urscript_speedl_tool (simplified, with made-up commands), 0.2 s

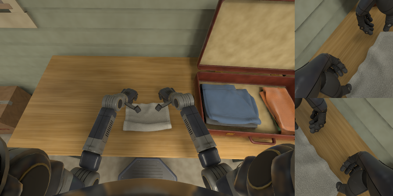R 94 711 387, -1 100 6, -38 -6 92, 28, tips 15 25 124, 21 68 125, 4 68 125, -12 69 122, -28 71 109. L -86 709 380, 1 100 6, -40 6 -92, 28, tips 15 -25 124, 21 -69 125, 4 -68 125, -13 -69 122, -27 -71 110. Base. Head 1 60. Camera 1560, 0 87 50, 100 0 0

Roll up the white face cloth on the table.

right: speedl(in_tool([0.004, -0.001, 0.036, 0.20, 0.07, 0.26]), a=5)
right: rq_move(181)
right: set_thumb([0.000, 0.000, 0.000])
right: set_index([0.000, 0.000, 0.000])
right: set_middle([0.000, 0.000, 0.000])
right: set_ring([0.000, 0.000, 0.000])
right: set_little([0.000, 0.000, 0.000])
left: speedl(in_tool([0.008, -0.002, 0.035, -0.19, 0.07, -0.23]), a=5)
left: rq_move(180)
left: set_thumb([0.000, 0.000, 0.000])
left: set_index([0.000, 0.000, 0.000])
left: set_middle([0.000, 0.000, 0.000])
left: set_ring([0.000, 0.000, 0.000])
left: set_little([0.000, 0.000, 0.000])
set_base([0.000, 0.000, 0.00])
set_head([0.00, 0.00])
